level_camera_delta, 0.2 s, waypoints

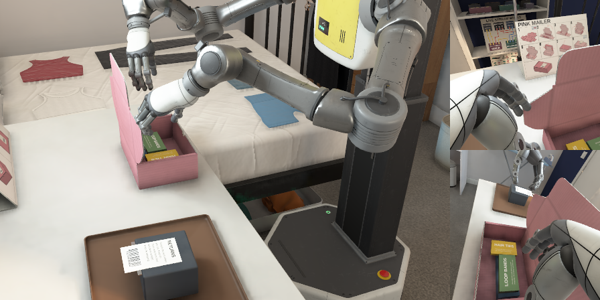R -210 591 1404, 20 98 -4, -12 -2 -99, 95, tips 9 -11 132, 25 101 135, 7 99 135, -11 101 131. L -148 566 1098, -17 86 48, 93 -3 38, 49, tips 13 -18 134, 25 -83 136, 7 -83 136, -12 -84 131. Base. Camera 1578, 0 51 86, 100 -1 0

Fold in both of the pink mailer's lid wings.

R487502498499533486469t502516501i500483500m500482500r500482500 L485495473512499506486t501492500i500508500m500509500r500509500 B500499501
